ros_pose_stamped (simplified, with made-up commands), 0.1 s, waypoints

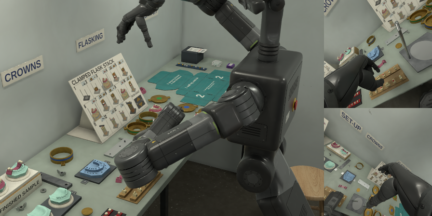R 431 73 510, 0 -1 -100, 100 0 0, 96, tips 15 -12 123, 21 106 124, 4 106 125, -13 107 122, -28 104 102. L 358 136 109, 0 0 -100, -100 1 0, 12, tips 15 -28 124, 15 -66 125, 6 -44 75, -10 -40 66, -21 -39 59. Base. Camera -288 1313 944, 40 -81 -43, -90 -44 0
right_pose: {position: {x: 0.4312, y: 0.0734, z: 0.5105}, orientation: {x: 0.708, y: 0.707, z: -0.002, w: 0.001}}
right_gripper: {position: 0.0960}
right_thumb: {thumb_x: 0.0149, thumb_y: -0.0120, thumb_z: 0.1231}
right_index: {index_x: 0.0211, index_y: 0.1056, index_z: 0.1242}
right_middle: {middle_x: 0.0039, middle_y: 0.1063, middle_z: 0.1253}
right_ring: {ring_x: -0.0126, ring_y: 0.1067, ring_z: 0.1216}
right_little: {little_x: -0.0282, little_y: 0.1044, little_z: 0.1022}
left_pose: {position: {x: 0.3582, y: 0.1355, z: 0.1086}, orientation: {x: -0.705, y: 0.710, z: 0.001, w: 0.001}}
left_gripper: {position: 0.0116}
left_thumb: {thumb_x: 0.0154, thumb_y: -0.0279, thumb_z: 0.1243}
left_index: {index_x: 0.0154, index_y: -0.0655, index_z: 0.1252}
left_middle: {middle_x: 0.0063, middle_y: -0.0435, middle_z: 0.0748}
left_ring: {ring_x: -0.0102, ring_y: -0.0402, ring_z: 0.0660}
left_little: {little_x: -0.0210, little_y: -0.0387, little_z: 0.0593}
base: {forward: 0.0000, left: 0.0000, turn_left: 0.000}

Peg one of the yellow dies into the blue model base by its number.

right_pose: {position: {x: 0.4304, y: 0.0739, z: 0.5107}, orientation: {x: 0.707, y: 0.707, z: -0.001, w: -0.001}}
left_pose: {position: {x: 0.3438, y: 0.1232, z: 0.0623}, orientation: {x: -0.706, y: 0.708, z: -0.002, w: -0.001}}
left_gripper: {position: 0.0111}
left_thumb: {thumb_x: 0.0152, thumb_y: -0.0284, thumb_z: 0.1244}
left_index: {index_x: 0.0153, index_y: -0.0657, index_z: 0.1252}
left_ring: {ring_x: -0.0103, ring_y: -0.0403, ring_z: 0.0660}
left_little: {little_x: -0.0207, little_y: -0.0386, little_z: 0.0593}
base: {forward: -0.0006, left: -0.0003, turn_left: 0.000}
